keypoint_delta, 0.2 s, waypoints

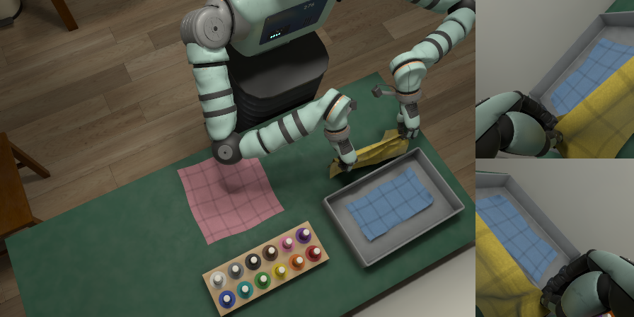R 304 1024 390, 0 100 0, 48 0 -88, 0, tips 16 38 102, 18 46 105, 7 45 104. L 482 1024 490, 0 100 1, -48 -1 88, 0, tips 12 -47 100, 16 -56 104, 2 -54 104. Base. Camera 1152, 1 93 36, 100 -1 0

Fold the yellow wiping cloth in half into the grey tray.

R524502466500501500500500499t502528481i498474486m498489494 L524502466499501502498501502t506474481i500521491m502510496 B500501500
